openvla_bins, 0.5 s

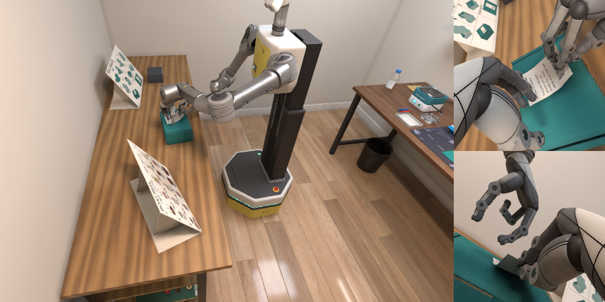R -269 -229 1522, -74 62 26, -59 -42 -69, 0, tips 17 42 134, 25 52 135, 7 55 134, -11 47 60. L -311 -176 1442, 3 80 60, 48 51 -71, 45, tips 14 -20 134, 26 -81 135, 7 -81 135, -11 -43 71. Base. Camera 1022, 6 -72 -69

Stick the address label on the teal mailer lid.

128 128 129 128 128 128 0 128 128 128 128 128 128 128 128 128 128 128 128 119 126 171 128 128 128 110 128 128 128 128 128 128 128 128 128 128 128 128 128 128 128
